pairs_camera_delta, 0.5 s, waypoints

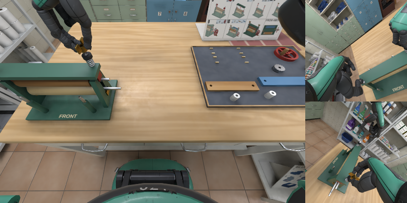R -167 -135 265, -1 50 86, -100 -1 -1, 8, tips 15 35 124, 24 60 125, 6 56 125, -10 43 56, -22 42 51. L -381 -126 193, -1 50 87, 8 87 -49, 18, tips 17 -24 107, 17 -70 107, 6 -43 74, -10 -40 66, -21 -39 60. Base. Head 0 46. Camera 380, 0 -50 -86

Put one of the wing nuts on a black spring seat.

R: position x=+1 y=+4 z=+7 rotation rx=+0.0 ry=+0.8 rz=+1.3 grip=-8 thumb thumb_x=+2 thumb_y=+15 thumb_z=-5 index index_x=-2 index_y=-11 index_z=-4 middle middle_x=+0 middle_y=-4 middle_z=-2 ring ring_x=+0 ring_y=+0 ring_z=+0 little little_x=+1 little_y=-1 little_z=+1 | L: position x=+0 y=+0 z=+0 thumb thumb_x=-1 thumb_y=+1 thumb_z=+0 index index_x=+0 index_y=+0 index_z=+0 middle middle_x=+0 middle_y=+0 middle_z=+0 ring ring_x=+0 ring_y=+0 ring_z=-1 little little_x=+0 little_y=+0 little_z=+0 | base forward=+0 left=+0 turn_left=+0.0
